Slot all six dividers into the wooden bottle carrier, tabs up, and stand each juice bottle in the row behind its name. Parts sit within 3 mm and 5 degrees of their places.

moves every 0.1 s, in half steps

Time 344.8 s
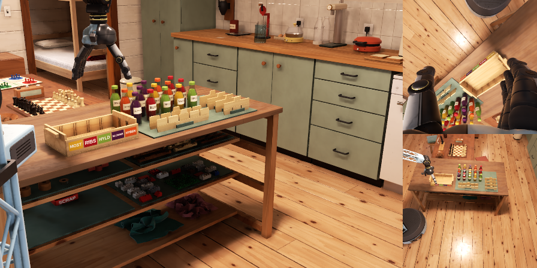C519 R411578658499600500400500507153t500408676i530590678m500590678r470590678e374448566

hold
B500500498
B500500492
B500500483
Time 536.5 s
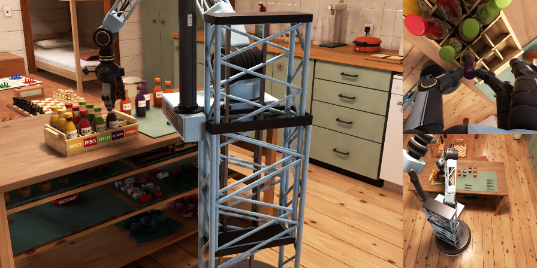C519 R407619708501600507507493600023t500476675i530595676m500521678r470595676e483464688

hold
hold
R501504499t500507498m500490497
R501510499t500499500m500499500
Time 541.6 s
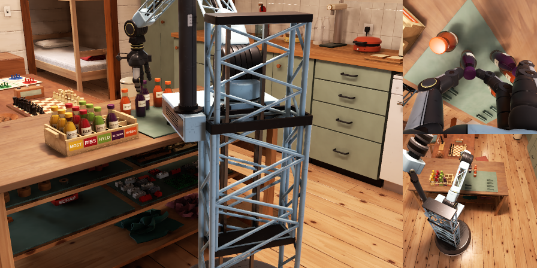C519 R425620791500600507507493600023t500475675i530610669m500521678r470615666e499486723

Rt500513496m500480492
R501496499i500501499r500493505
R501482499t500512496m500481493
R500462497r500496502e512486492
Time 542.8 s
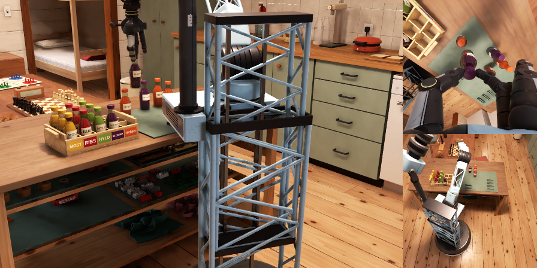C519 R422582782500600508507492599023t500475676i530607671m500521678r470602673e505468706

R457474397r500497501
R457496392
R459512390r500497501
R457518392r500496502e482484467
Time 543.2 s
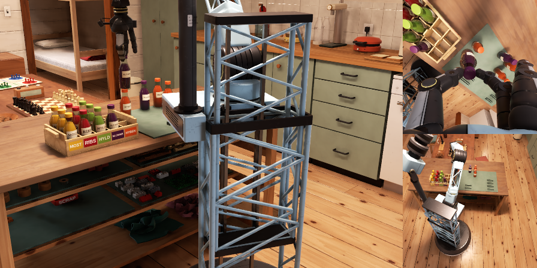C519 R413578758500600508507492599023t500475676i530608670m500521678r470598675e501462696

R457520392
R457520392
R459522390497498500500
R459524393
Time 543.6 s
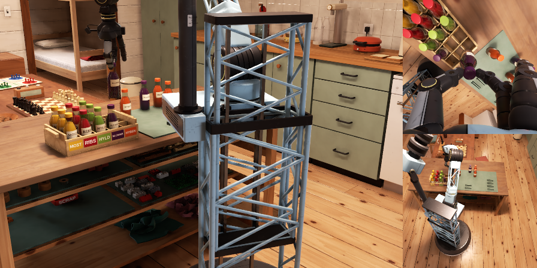C519 R404583736501600507506493600023t500475676i530608670m500521678r470595676e497459689

R463536403
R466550419
R480558450e470514509
R493552481e480516517
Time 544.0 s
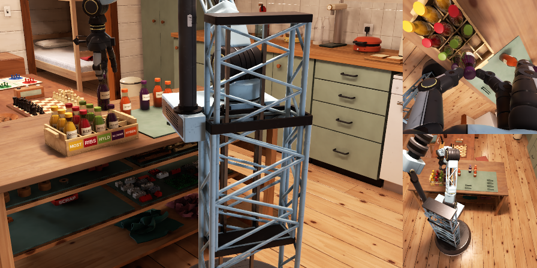C519 R397593719501600507506493600023t500475676i530608670m500521678r470595677e489460687

R501530499e491510514
hold
hold
hold
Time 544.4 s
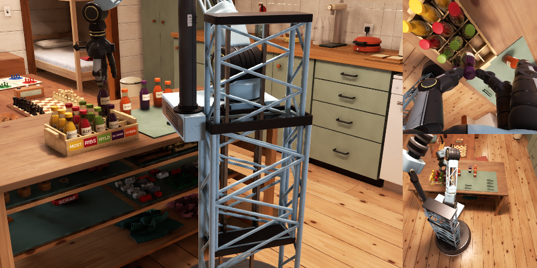C519 R397597719501600506506493600023t500475676i530608670m500521678r470595677e488462689

hold
hold
R500508500
R499522501
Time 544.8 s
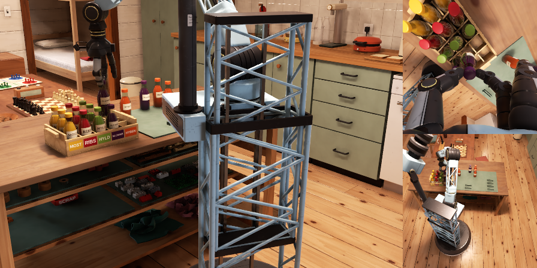C519 R397598719501600506506493600023t500475676i530608670m500521678r470595677e488462689

R499538501
R500546500
R501552499
R500552500501500501500
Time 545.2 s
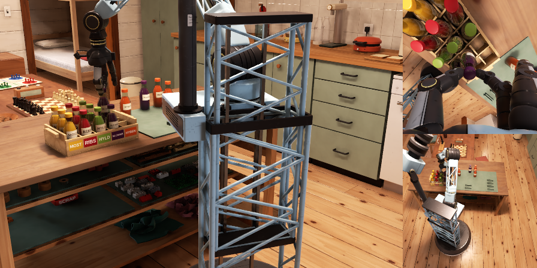C519 R397607719501600506506494600023t500475676i530608670m500521678r470595677e484465692

R500550500
R500542500
R501530499e488516514
R501522499
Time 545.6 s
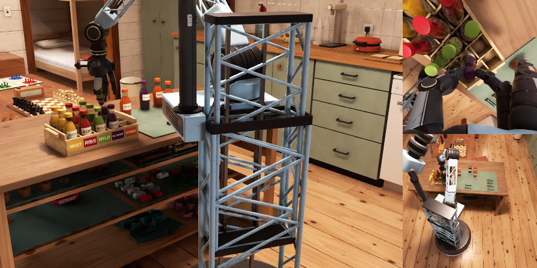C519 R397617719501600507506493600023t500475676i530608670m500521678r470595677e480469695

R503512500
R500508500
hold
R500502500
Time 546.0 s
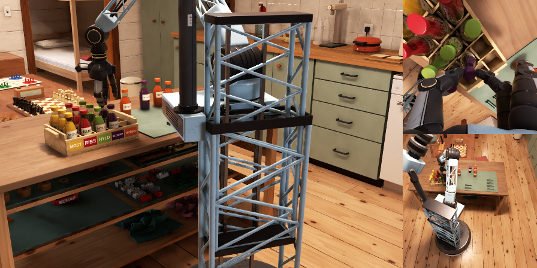C519 R397619719500600507506493600023t500475676i530608670m500521678r470595677e479470696

hold
R501498499
hold
hold
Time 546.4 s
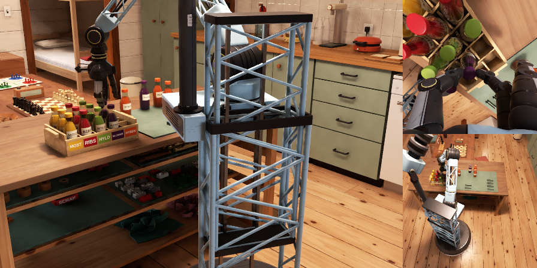C519 R397619719500600507506493600023t500475676i530608670m500521678r470595677e479470696

R500504500t500506498m500491497
R500508500t500499500m500499500
Rm500501500
hold
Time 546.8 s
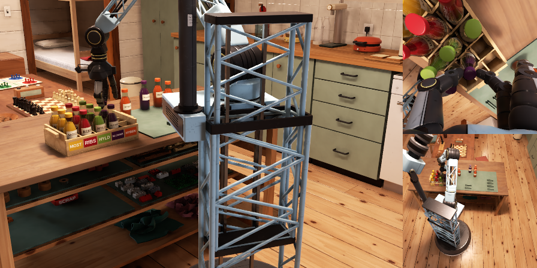C519 R397620719500600507506493600026t500474676i530608670m500523678r470595677e478471696

Rt500499500m500501500
R503498500t500498500
R501476501t500494500i500501499m500505500r500502499
R503456509t500490500i500508494m500509499r500515491
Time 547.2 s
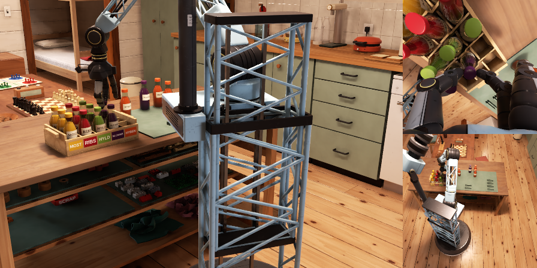C519 R397619719500600507506493600030t500472676i530608671m500525678r470595677e479470695

R511446534t500489500i500511492m500512499r500519489
R521454566t500490500i500511492m500511500r500519488
R528472593t500494500i500507495r500517488
R532490603i500505496r500512491e532516545
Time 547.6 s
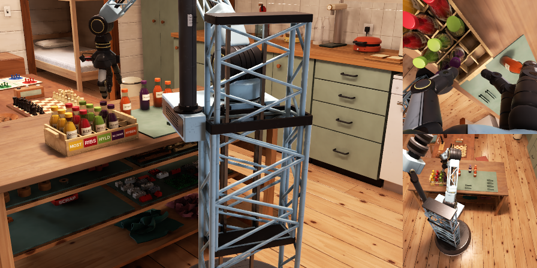C519 R400610731500600507506493600053t500461676i530617664m500537678r470616664e486468697

R533498607i500505495m500501500e527524549
R534500608i500506495r500504497e524524546
R533498607i500505496e522526543
R532498608r500501499e522528543
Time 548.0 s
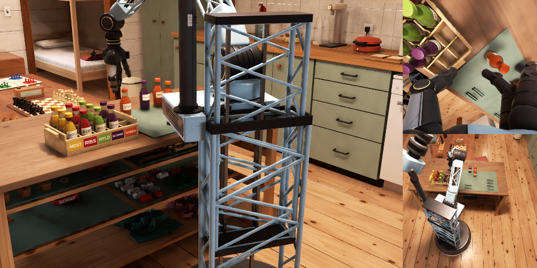C519 R407610753500600506506494600055t500460676i530621661m500538678r470624657e491473707

R533500610i500504496e520530544
R533500607e519532543
R533500607i500504497r500502498e517534541
R533498607i500505496e516536543
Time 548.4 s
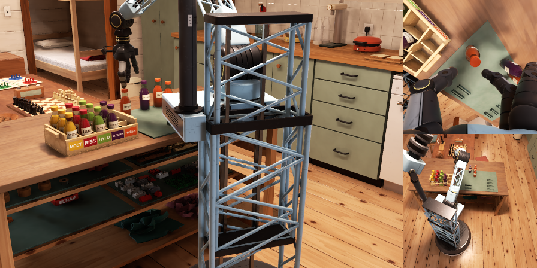C519 R413609775500600506506494600055t500460676i530622660m500538678r470623659e495480716

R533498607i500504497e515538544
R533500607i500501499e513542543
R533500607e512546541
R533500607e509548541
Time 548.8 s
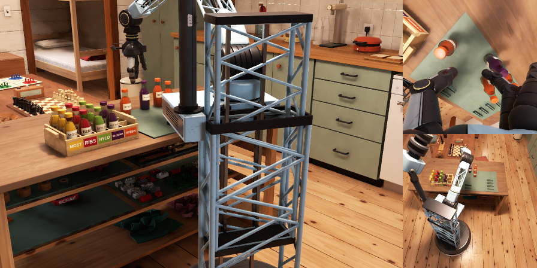C519 R419609795500600506506494600055t500460676i530625657m500538678r470623659e499489725

R530498604503502500500e506550541
R529500597e503552538
R524500580e501544530
R519500557e498532521
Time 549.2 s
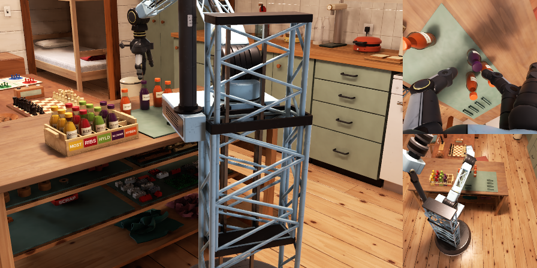C519 R426609817500600506507494600055t500460676i530625657m500538678r470623659e500499733

R509498530e498516510
Re500504503
hold
hold
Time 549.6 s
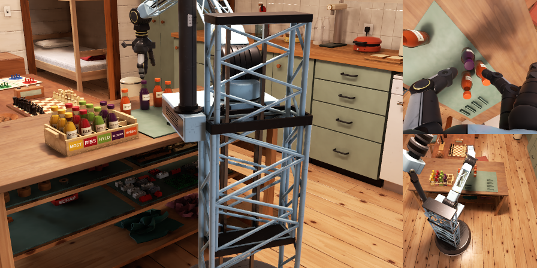C519 R427609821500600507507493600055t500460676i530625657m500538678r470623659e499501734

R497514500t500502500m500498500r500502498
R497528500t500505500m500495500
R497542500t500509500m500491500
R499542501t500511500m500489500
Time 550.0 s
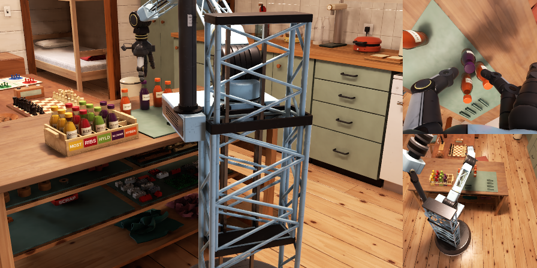C519 R427614821500600507507493600047t500464676i530625657m500534678r470622660e499503735

R500536500t500512500m500488500
R500526500t500505500m500497500
R500512500t500506499i500497502m500491498r500502498
Rt500512496i500494505m500481493r500498501
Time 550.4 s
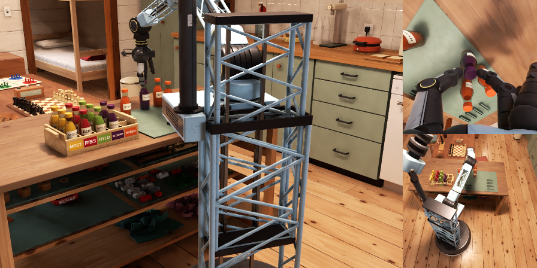C519 R427620821500600507507493600029t500473676i530624657m500525678r470622660e498506737

Rt500520493i500493506m500470488r500495504
Rt500520492i500492506m500471487r500493506
Ri500492506r500494504
Rt500519493i500492506m500472488r500496503
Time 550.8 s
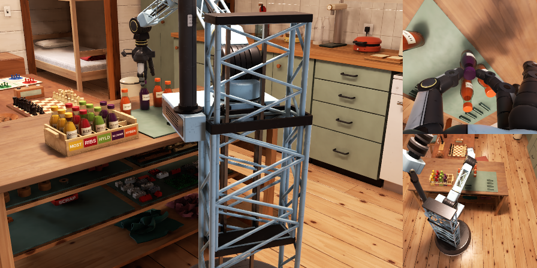C519 R426620821500600507507493600022t500476675i530616664m500521677r470613666e498506737

Rt500518493i500492505m500473488r500496503
Ri500492505m500473489r500494504
Ri500492505r500497502
R500494500t500517494i500492505m500474489
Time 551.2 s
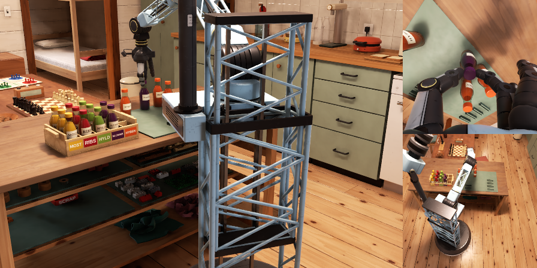C519 R426620821500600507507493600022t500476675i530606670m500521677r470607671e498506737

R501480499i500492505r500499500
R499462496i500493504
R492434480r500498501
R484414463m500475490r500495502e506450472
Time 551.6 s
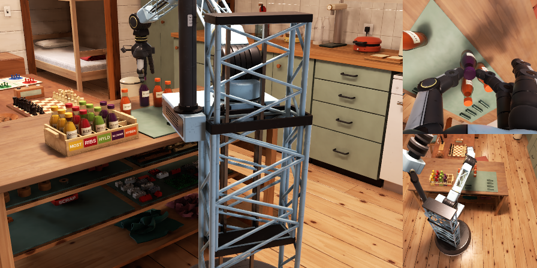C519 R426613820500600507507493600022t500476675i530598675m500521677r470605671e498502734

R476406443
R470410431t500516494r500495503
R465414423m500476490r500494503
R466414421
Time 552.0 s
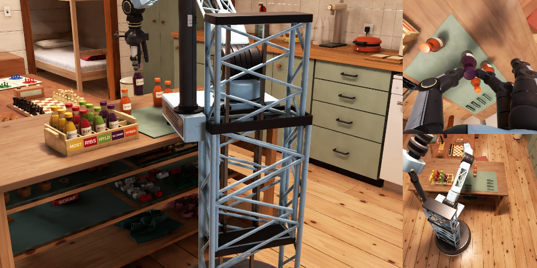C519 R420595807500600508507492599023t500476675i530597676m500521677r470600674e499488725

R468414423r500497501
R466418421t500515495r500498501e498450455
R461434413m500477491r500498500
R458454404
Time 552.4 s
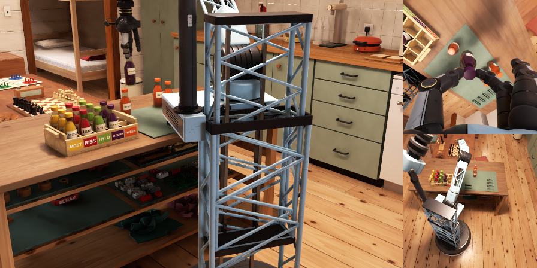C519 R413580790500600508507492599023t500475675i530597676m500521677r470596676e499477714

R454476397
R450492393
R452504391
R453510393e481480466
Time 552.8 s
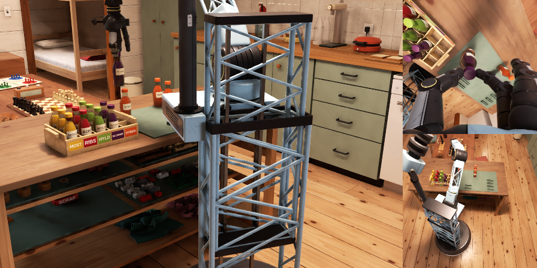C519 R403577769500600508507492599023t500475675i530597676m500521677r470594676e495469704

R454518394t500514495m500479492e479486473
R454524397
R453528396
R454530397
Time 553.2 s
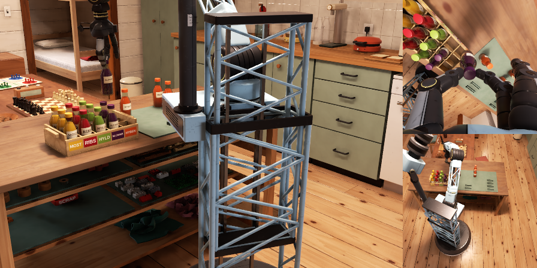C519 R394582747501600508507492599023t500475675i530597676m500521677r470594676e490467698

R461542407
R469554424
R481560454
R491552481
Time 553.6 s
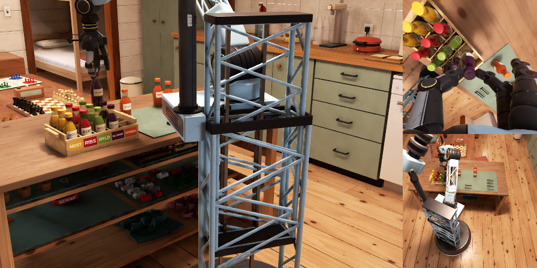C519 R387592732501600508507492599023t500475675i530597676m500521677r470594676e483468695

R500530497
hold
R501496499
hold
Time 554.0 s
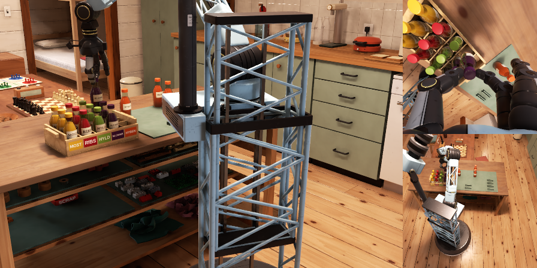C519 R387597731501600507507493600023t500475675i530597676m500521678r470594676e481469696

R500500500
R499508501e500508511
R497520500
R499536501
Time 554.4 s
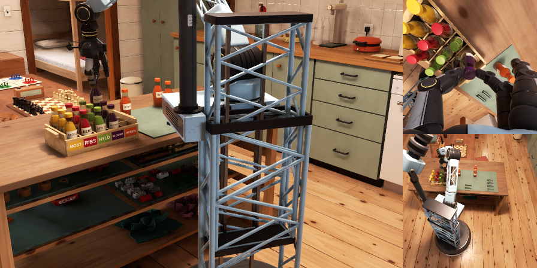C519 R386600731501600507507493599023t500475675i530597676m500521678r470594676e481470697

R499546499500498500500
R500550500
R501552501
R500550500
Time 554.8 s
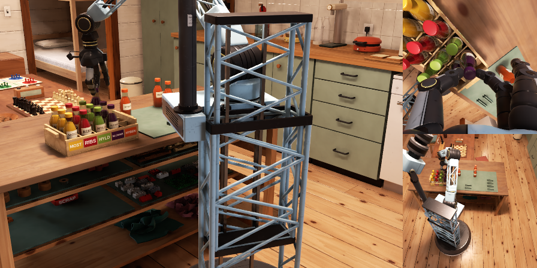C519 R386610731501600507506493600023t500475675i530597676m500521678r470594676e477475700

R500542497
R501530499
R503522500
R501512501
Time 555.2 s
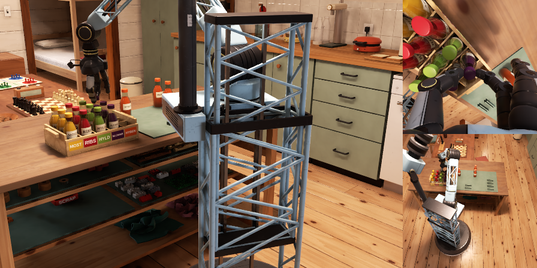C519 R386618731501600507506493600023t500475675i530597676m500521678r470594676e474478702

R500506500
R500502500
hold
hold
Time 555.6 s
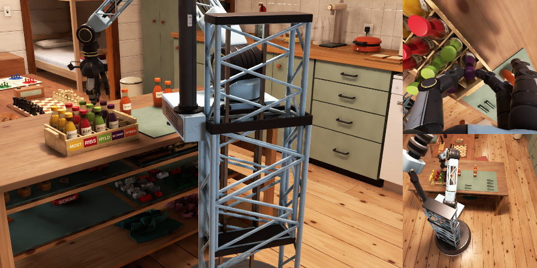C519 R386619731501600507506493600023t500475675i530597676m500521678r470594676e474478702

hold
R501506499t500510497m500484495
R501512499t500503499m500495498
Rt500499500m500501500
